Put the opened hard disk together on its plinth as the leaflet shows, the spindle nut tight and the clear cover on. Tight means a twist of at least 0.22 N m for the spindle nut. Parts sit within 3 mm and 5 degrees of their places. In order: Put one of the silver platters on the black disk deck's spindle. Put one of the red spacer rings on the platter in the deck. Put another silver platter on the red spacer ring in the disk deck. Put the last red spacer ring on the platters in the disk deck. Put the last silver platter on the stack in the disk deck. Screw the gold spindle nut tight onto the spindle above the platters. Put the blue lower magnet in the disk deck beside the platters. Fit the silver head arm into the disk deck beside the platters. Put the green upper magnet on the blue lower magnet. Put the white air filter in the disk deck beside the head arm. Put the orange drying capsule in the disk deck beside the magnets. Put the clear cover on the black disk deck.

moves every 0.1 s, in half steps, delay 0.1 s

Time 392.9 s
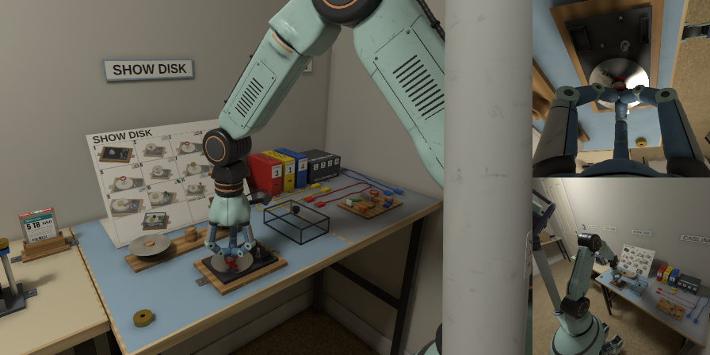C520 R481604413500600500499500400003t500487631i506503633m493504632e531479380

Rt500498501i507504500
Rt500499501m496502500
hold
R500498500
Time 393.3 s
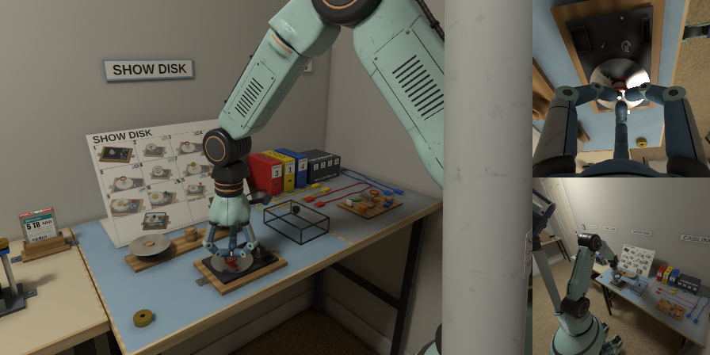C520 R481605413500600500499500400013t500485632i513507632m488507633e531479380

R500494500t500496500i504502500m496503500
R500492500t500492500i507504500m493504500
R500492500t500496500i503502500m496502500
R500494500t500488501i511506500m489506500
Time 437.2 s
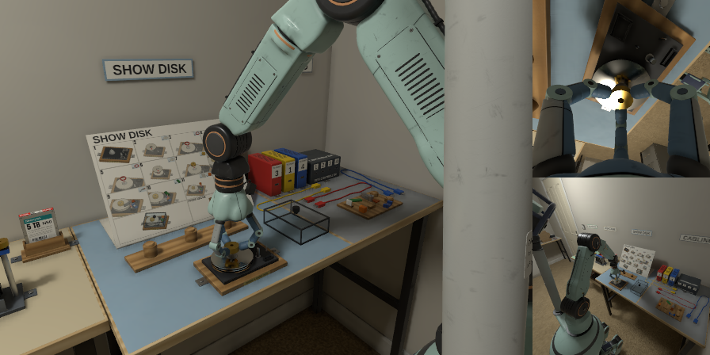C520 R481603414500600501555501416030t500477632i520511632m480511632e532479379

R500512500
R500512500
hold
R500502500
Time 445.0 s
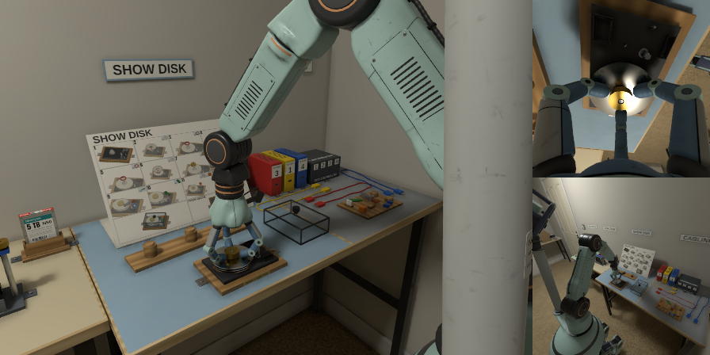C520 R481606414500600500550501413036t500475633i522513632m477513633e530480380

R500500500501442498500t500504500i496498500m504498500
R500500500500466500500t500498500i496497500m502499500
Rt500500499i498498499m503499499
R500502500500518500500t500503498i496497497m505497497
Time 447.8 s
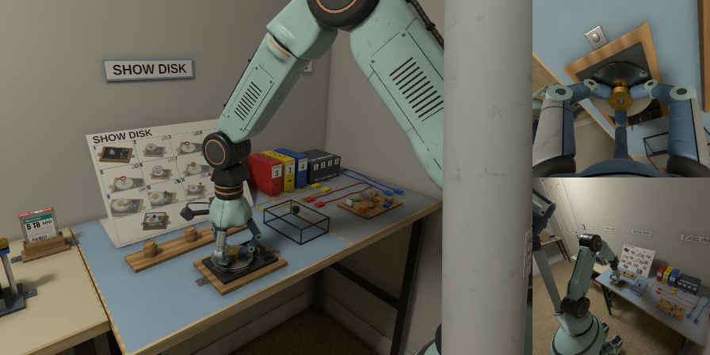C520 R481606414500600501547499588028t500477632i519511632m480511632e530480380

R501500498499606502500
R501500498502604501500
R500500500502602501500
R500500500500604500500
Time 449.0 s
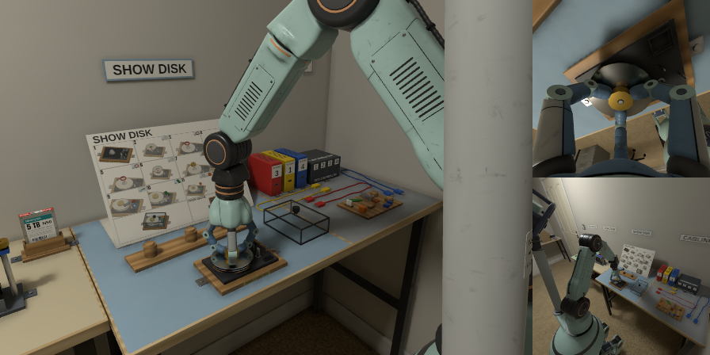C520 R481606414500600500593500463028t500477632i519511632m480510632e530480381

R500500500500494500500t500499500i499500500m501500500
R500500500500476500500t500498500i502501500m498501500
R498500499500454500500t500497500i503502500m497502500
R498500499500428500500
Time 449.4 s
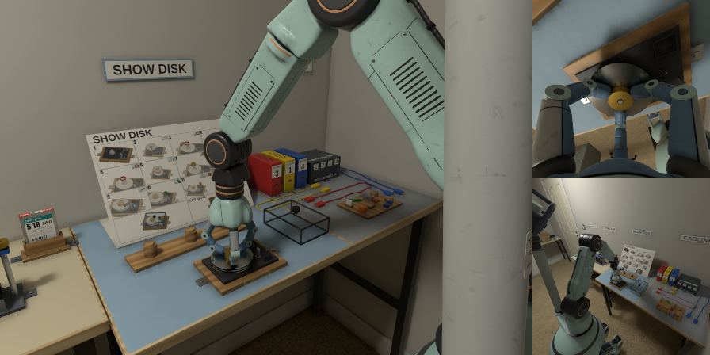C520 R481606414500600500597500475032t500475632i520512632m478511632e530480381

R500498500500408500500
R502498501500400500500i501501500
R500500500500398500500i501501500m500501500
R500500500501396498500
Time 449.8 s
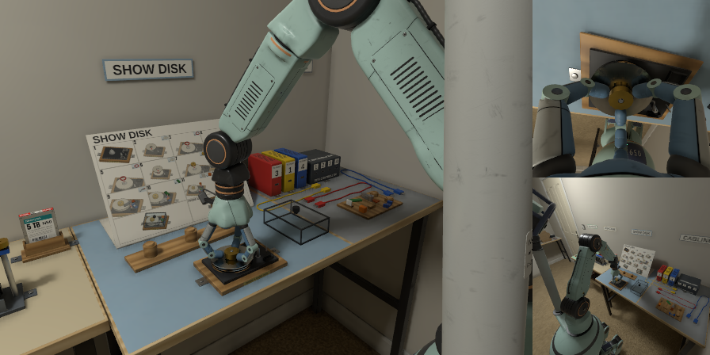C520 R481606414500600501590500543036t500474632i522513632m477512632e530480380

R500500500501396498500i501500500
R500498500498396499500
R500500500498398499500
R500500500500398500500
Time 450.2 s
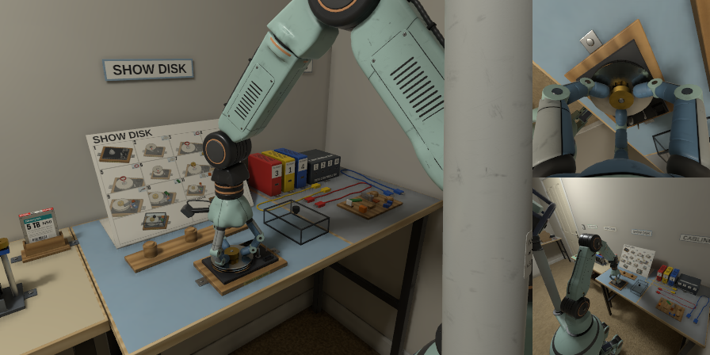C520 R481606414500600500534499594037t500473632i523513632m477513632e530480380

R500500500500398500500
R500500500500398500500
R500500500501396498500
R500500500499398497500
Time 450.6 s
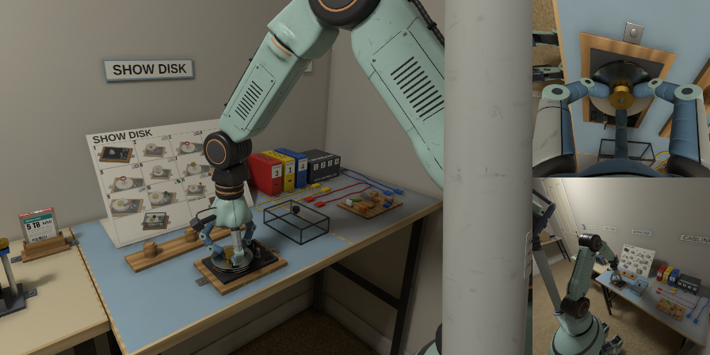C520 R481606414500600501458499591037t500473632i523513632m477513632e530480380

R500500500498396499500
R500500500500396500500
R500500500500398500500
R500500500501398498500
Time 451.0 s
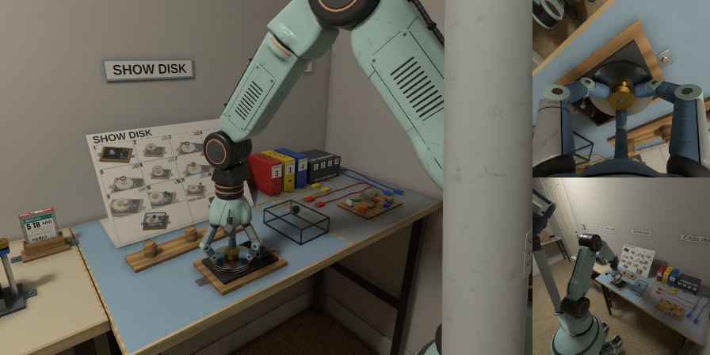C520 R481606414500600501406500535037t500473632i523513632m477513632e530480380

R500500500501396498500
R500500500498396499500
R500500500498396499500
R500500500500396500500
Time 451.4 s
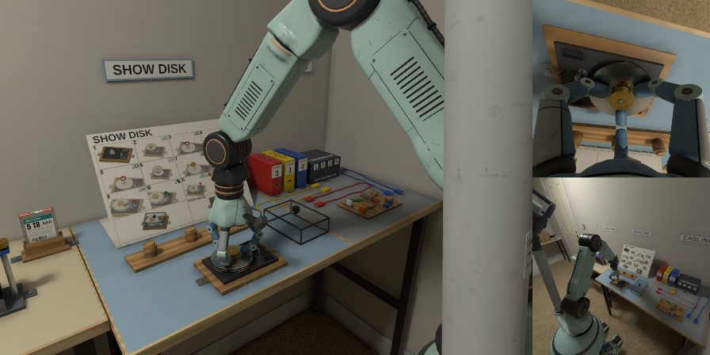C520 R481606414500600500414500449037t500473632i523513632m477513632e530480380

R500500500500398500500
R500500500501398498500
R500500500501396498500
R500500500500396500500
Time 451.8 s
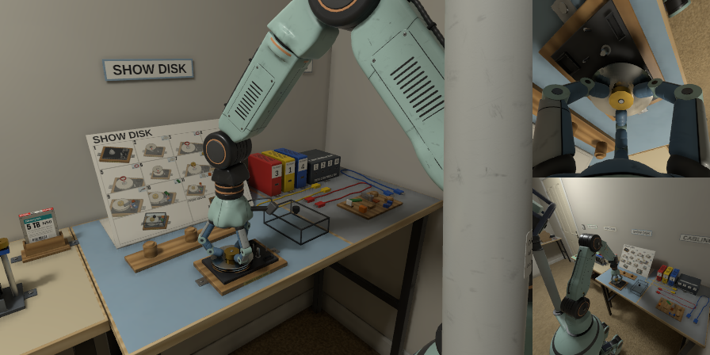C520 R481606414500600501465501406037t500473632i523513632m477513632e530480380

R500500500500396500500
R500500500500396500500
R500500500500402500500t500505500i496498500m504498500
R500500500501420498500
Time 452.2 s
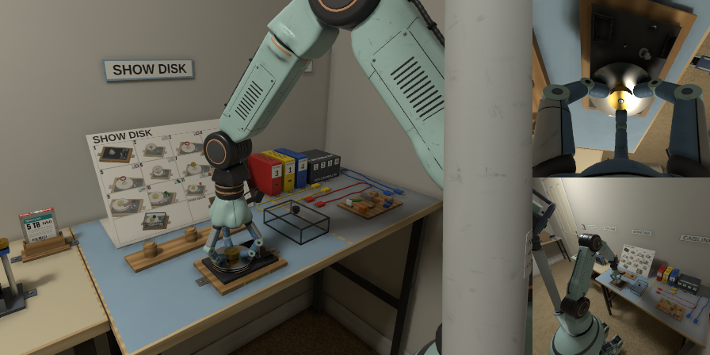C520 R481606414500600501549501413035t500475632i523513632m478513632e530480380

R500500500501440498500i496498500m504498500
R500500500500466500500t500498500i496498500m499500500
R500500500500492500500t500500499i498499499m502499499
R500500500500520500500t500503498i496497497m505497497
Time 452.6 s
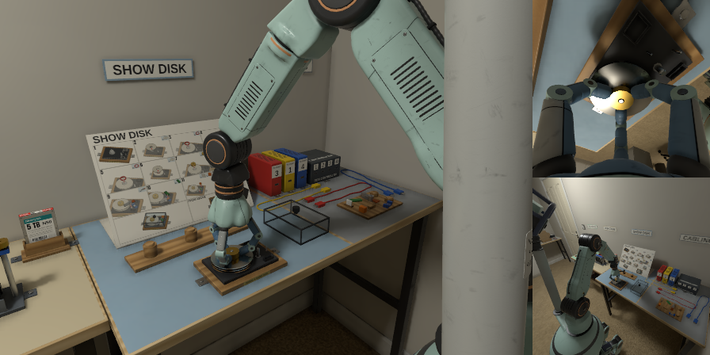C520 R481606414500600501572501430031t500476632i519512633m479512633e530480380

R500500500500544500500m506497497
R500500500500572500500
R500500500499594502500
R500500500499604502500i495498498
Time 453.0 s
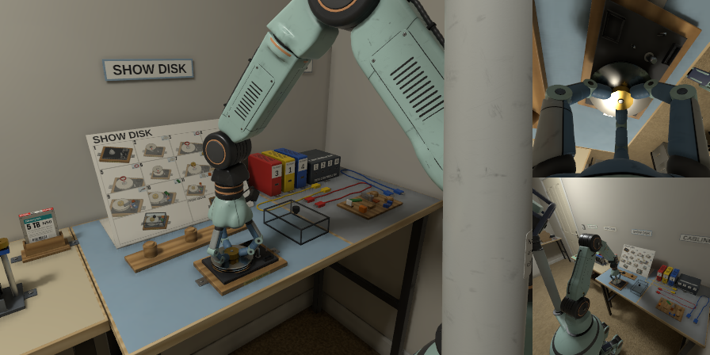C520 R481606414500600501529501404029t500477632i520510632m481512632e530480380

R500500500500606500500t500503499i495498497m505496497
R500500500500602500500t500504499i494497497
R500500500500604500500t500504498m506495496
R502500501500604500500
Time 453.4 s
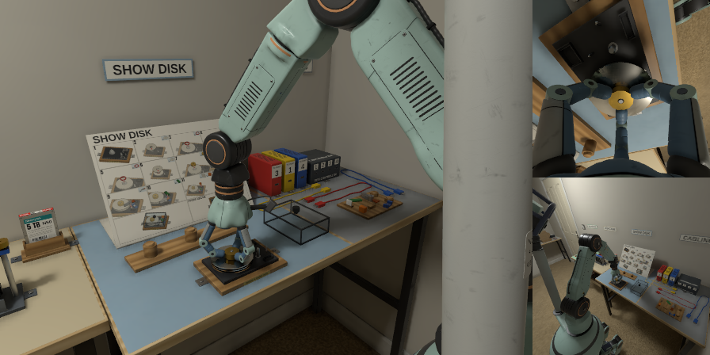C520 R481606414500600501461501408029t500477632i519510632m481512632e530480380

R500500500500604500500
R500500500502604501500
R502500501502604501500i494498497
R502500501499604502500
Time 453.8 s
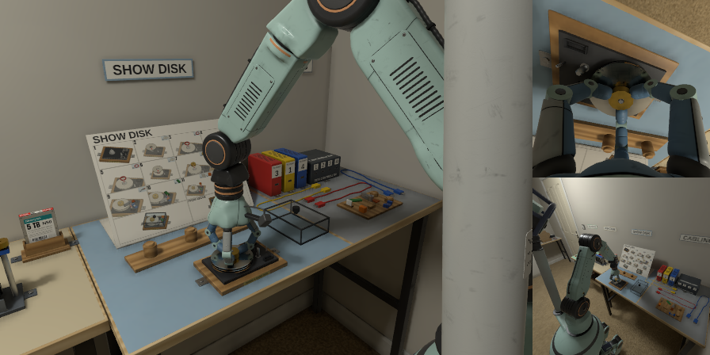C520 R481606414500600501404501472028t500478631i519510632m481511632e530480380

R500500500499604502500
R500498500500604500500
R500500500500604500500
R500500500502604501500
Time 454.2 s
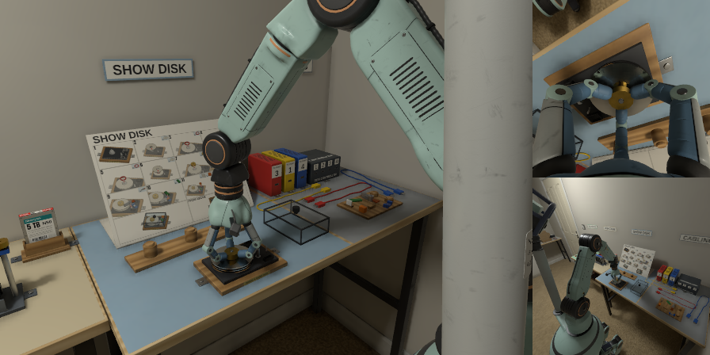C520 R481606414501600501408500540028t500478631i519511632m481511632e530480380

R502498501501602503500
R502500501499602502500
R500500500500604500500
R500500500500606500500
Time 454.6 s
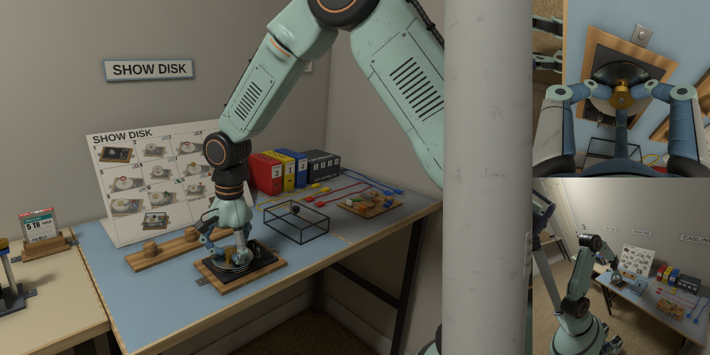C520 R481606414500600501473500596028t500478631i519511632m481511632e530481381

R500500500502602501500
R500500500502604501500t500503499m505494497
R500498500499604502500
R500500500499602502500
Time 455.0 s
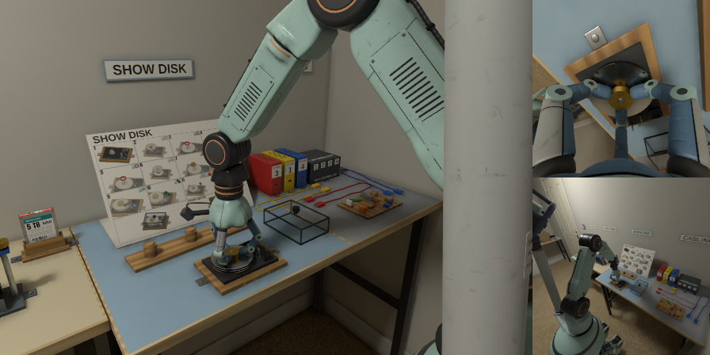C520 R481606414500600501539499592029t500477632i519511632m481511632e530481380

R501500498502604501500
R501500498502604501500
R500500500500604500500
R500500500500604500500
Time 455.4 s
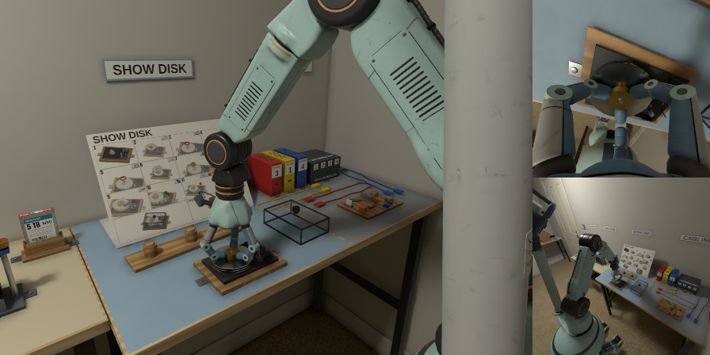C520 R481606414500600501593500537028t500477632i519511632m481510632e530480380

R500500500500600500500
R500500500500582500500
R500500500500560500500
R500500500502532501500
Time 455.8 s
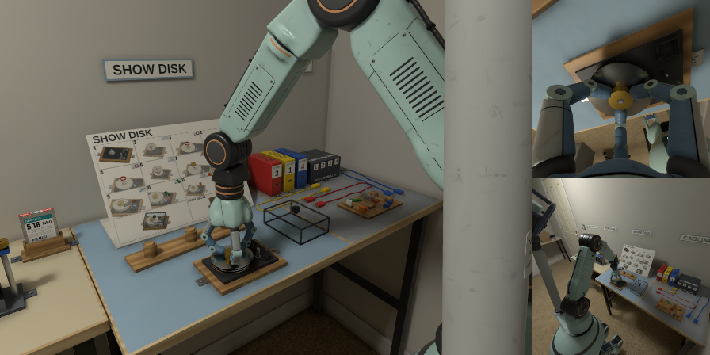C520 R481606414500600500596500472028t500477632i519511632m480510632e530480381

R500500500500510500500t500503499i495498498m505496497
R500500500500502500500t500502499i497498498m503497498
hold
hold
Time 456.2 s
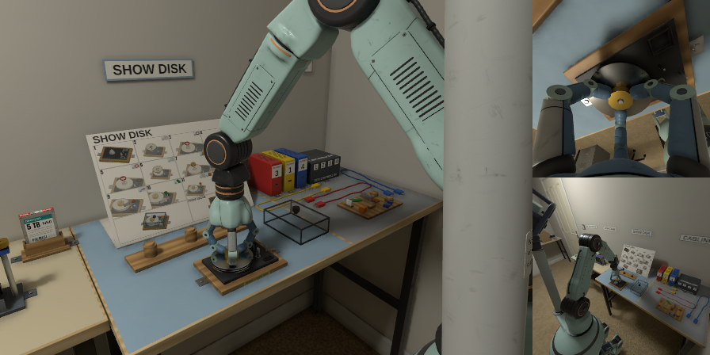C520 R481606414500600501593501463029t500477632i519510632m480510632e530480380

R500500500500498500500t500502499i497499498m503498498
R500500500500494500500t500501500i499500500m501499500
R500500500500476500500t500499500i501501500m499500500
R500498500500452500500t500497500i503501500m497502500
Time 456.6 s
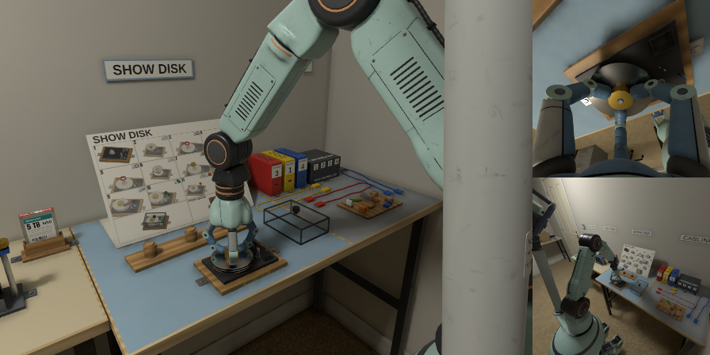C520 R481606414500600501594501467030t500476632i520511632m480510633e530480380

R500500500501424498500t500497500i503501500
R500500500501402498500
R500500500498394499500i501501500m499501500
R500498500498390499500i501501500m499501500
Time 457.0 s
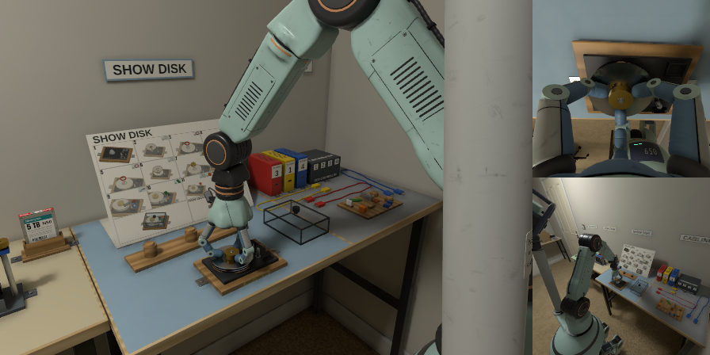C520 R481606414500600501593500536036t500473632i523512632m477512632e530480380

R500498500500392500500
R500500500500392500500
R500500500501392498500
R499500502501392498500
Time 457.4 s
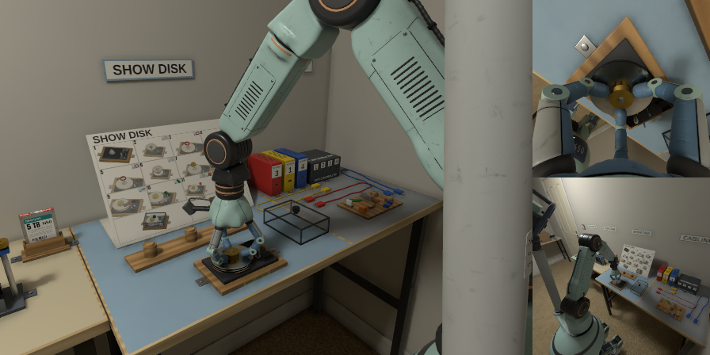C520 R481606414500600501537499593038t500473632i523513632m476513632e530480380

R500500500498392499500
R500500500498392499500
R500500500500390500500
R500500500500392500500
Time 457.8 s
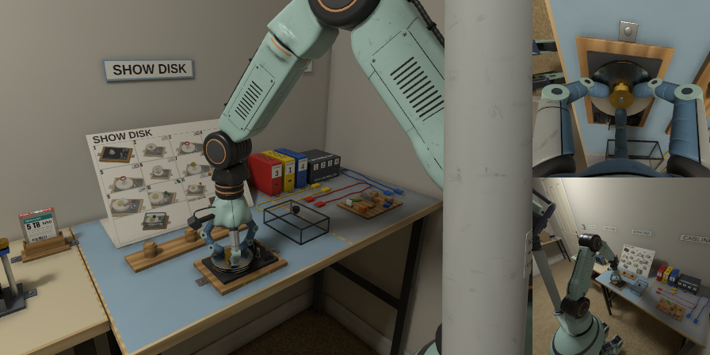C520 R481606414500600501467499594038t500473632i523513632m476513632e530480380

R500500500499390497500
R500500500501396498500t500505500i496498500m504498500
R500500500500416500500
R500500500500438500500t500505500i496498500m504498500
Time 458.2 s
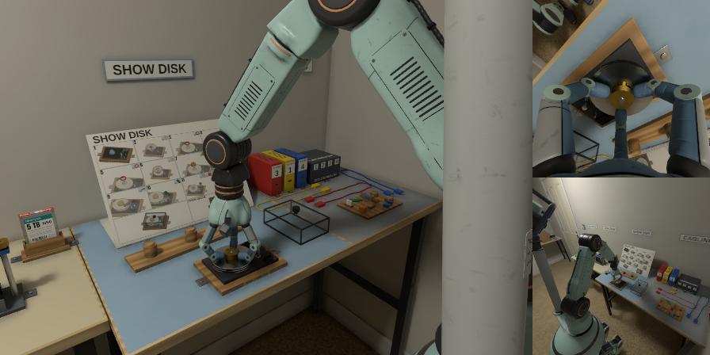C520 R481606414500600501407500537032t500477632i521512632m479512633e530480380

R500500500500466500500i500501500m504498500
R500500500500488500500t500501499i496497498m504498498
Rt500506495i488492492m512494492
Rt500509493i485490489m515492489
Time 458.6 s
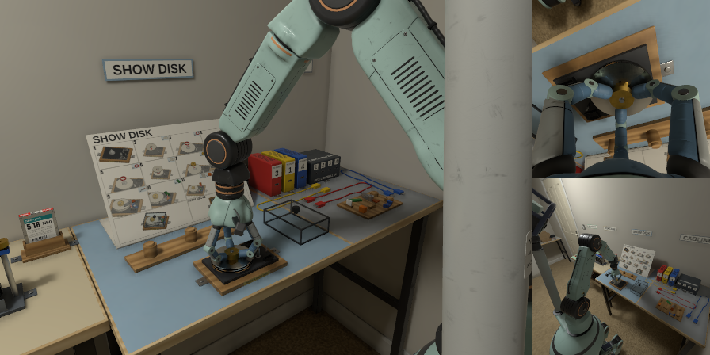C520 R481606414500600501402500522030t500477632i520512632m480511633e530480380

Rt500509495i486491491
R500498500500498500500m514493492
hold
R500498500500500500500
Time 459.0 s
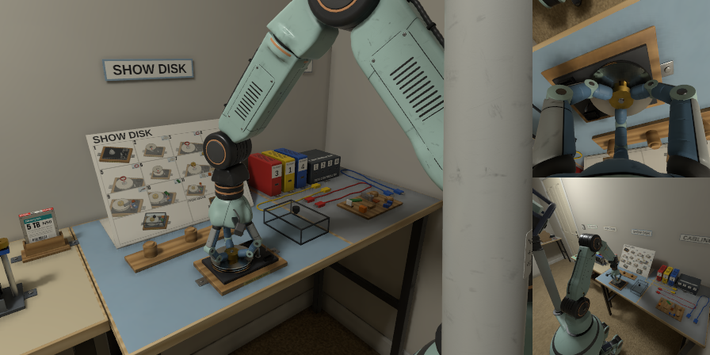C520 R481606414500600501402500521027t500478631i519511632m481510632e530480380

R500498500500504500500
R500500500500518500500
R500500500500536500500
R501498498500560500500
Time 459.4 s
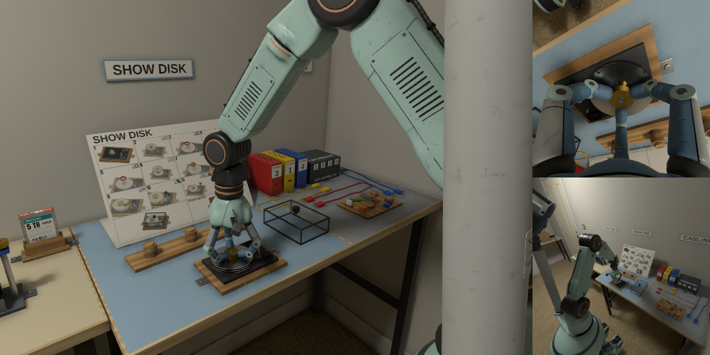C520 R481606414500600501405500531027t500478632i520510632m482511632e530480380

R501498498500578500500
R500500500500582500500
R500500500502584501500t500510494i484492490m514491490
R500500500501586503500i485493490m513491490
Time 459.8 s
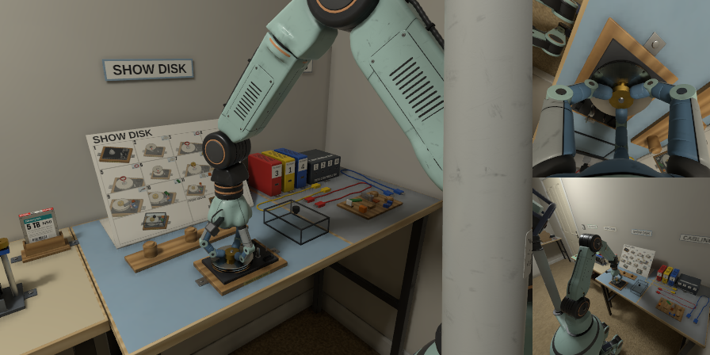C520 R481606414501600501437500577027t500478632i520510632m482511632e530480380

R500500500499582502500t500511494i483492489m515490489
R500498500500568500500t500513493i481491487m517489487
R500498500500552500500t500512493i482491488m516489488
R500500500502540501500t500509495i486493491m512491491
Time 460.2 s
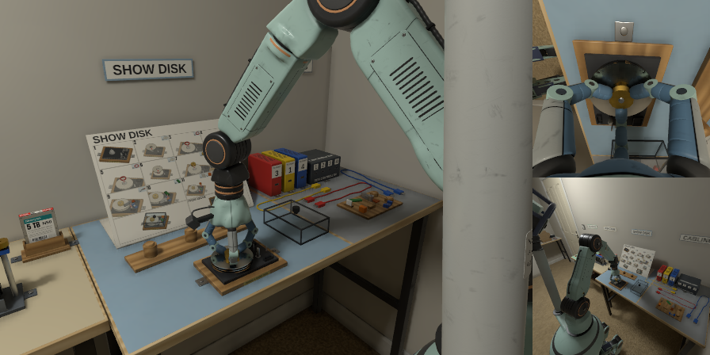C520 R481606414500600500491500600027t500478632i519510632m482511632e530480381

R500500500502534501500i486493492
R500498500500532500500
R500498500500532500500
R500500500500532500500
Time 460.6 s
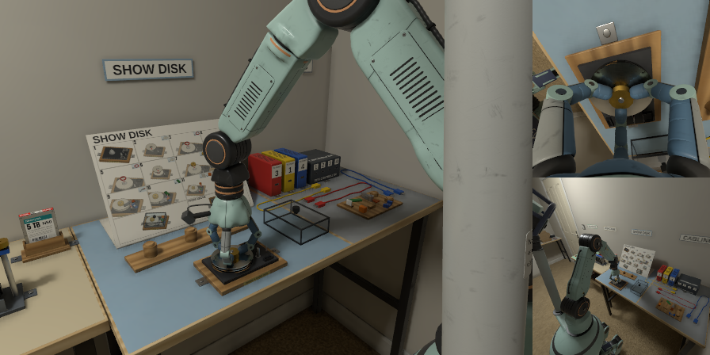C520 R481606414500600500514500599027t500478632i519510632m481510632e530480380

R500500500500532500500
R500500500500530500500
R500500500502532501500
R500500500502532501500
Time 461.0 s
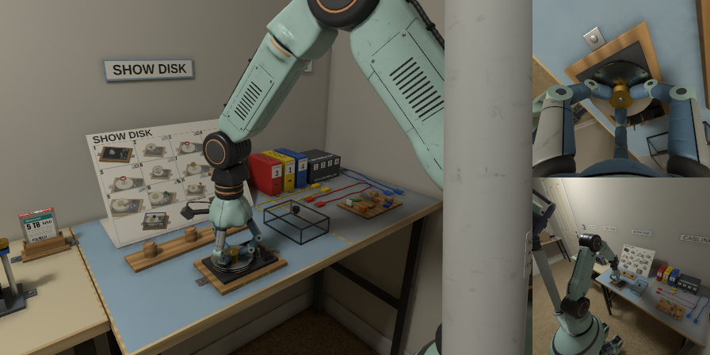C520 R481606414500600500537500593027t500478632i519510632m481510632e530480381

R500500500500530500500
R500500500500532500500
R500500500500532500500
R500500500500532500500
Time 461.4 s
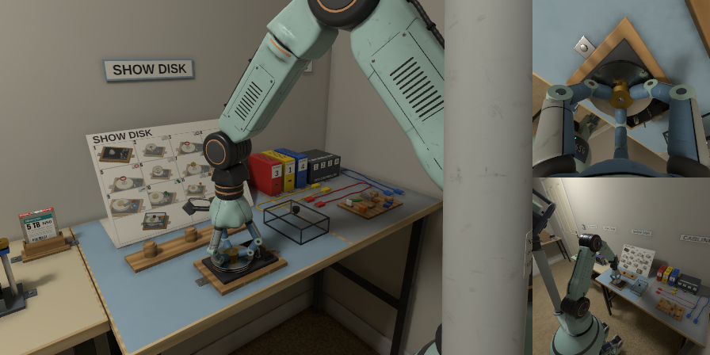C520 R481606414500600501561499579027t500478632i519510632m481510632e530480380

R500500500500532500500
R500500500500532500500t500511494i484492490m514490490
R500500500500532500500t500512493i482491488m516489488
R500500500502532501500t500514492i480491486m517488486
